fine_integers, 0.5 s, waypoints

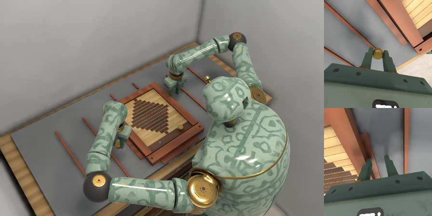R 481 -285 48, 0 1 -100, -35 -94 -1, 34. L 510 149 105, 0 0 -100, -98 -22 0, 27. Base. Camera 41 663 1137, 31 -58 -76, -85 -52 5
48089,-28497,4812,-30871,5538,-1,3447,50967,14879,10470,-24452,19631,0,2659,0,0,0

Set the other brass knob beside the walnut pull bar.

47994,-28519,5042,-30860,5528,27,3483,43632,4025,10553,-26294,17131,-59,1835,-6,1,0
